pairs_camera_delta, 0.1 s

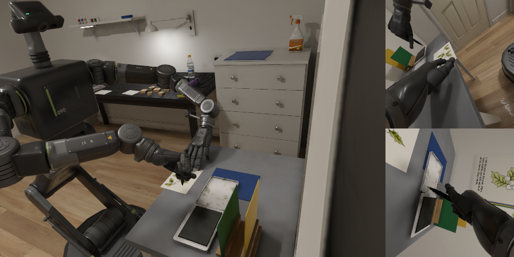R -14 173 668, 40 85 -34, 89 -28 35, 0, tips 64 96 80, 23 46 56, 5 45 53, -12 42 46, -29 43 50. L 27 132 1004, 6 93 35, 43 -34 83, 27, tips 61 -93 84, 32 -127 111, 5 -142 113, -21 -129 112, -30 -51 100. Base. Camera 562, -12 -88 -45

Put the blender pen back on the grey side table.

R: position x=+0 y=+0 z=+0 rotation rx=+0.0 ry=+0.0 rz=+0.1 thumb thumb_x=+0 thumb_y=+0 thumb_z=+0 index index_x=+0 index_y=+1 index_z=+0 middle middle_x=+0 middle_y=+3 middle_z=-1 ring ring_x=+0 ring_y=+2 ring_z=-1 little little_x=+0 little_y=+1 little_z=+0 | L: position x=+15 y=-11 z=+31 rotation rx=+2.3 ry=+5.2 rz=+2.5 grip=-15 thumb thumb_x=+0 thumb_y=+0 thumb_z=+0 index index_x=+0 index_y=+4 index_z=+3 middle middle_x=+0 middle_y=+4 middle_z=+3 ring ring_x=+0 ring_y=+4 ring_z=+3 little little_x=+0 little_y=+0 little_z=+0 | base forward=+0 left=+0 turn_left=+0.0
